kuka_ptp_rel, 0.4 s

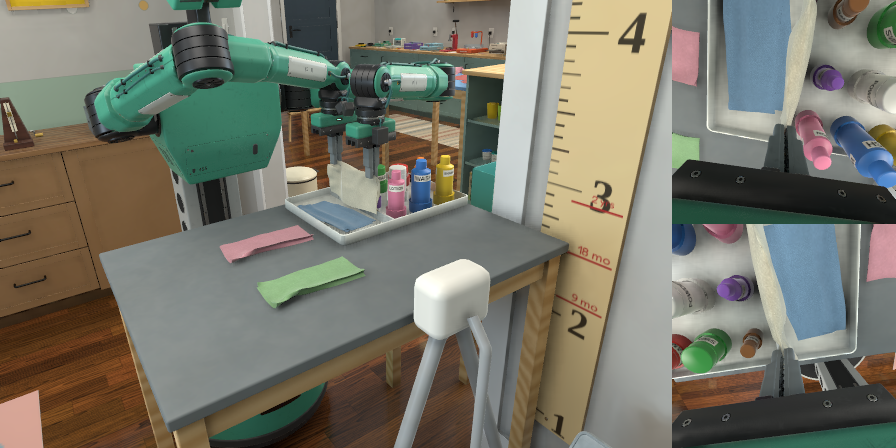R joints 112 -15 -96 99 110 -77 110, 323 218 126, 0 -1 -100, 0 -100 1, 2. L joints 90 53 -80 123 96 -98 -109, 472 221 126, 0 -1 -100, -1 100 -1, 2. Torso joints 516. Base. Camera 1348 -435 489, -77 48 -41, 55 83 -5

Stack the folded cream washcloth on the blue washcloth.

R: PTP_REL {A1 -1.04, A2 1.22, A3 -1.54, A4 2.64, A5 -2.24, A6 2.19, A7 1.31}
R: GRIP(0.5)
L: PTP_REL {A1 -1.37, A2 -1.48, A3 -1.17, A4 0.42, A5 -2.43, A6 0.62, A7 1.65}
L: GRIP(0.0)
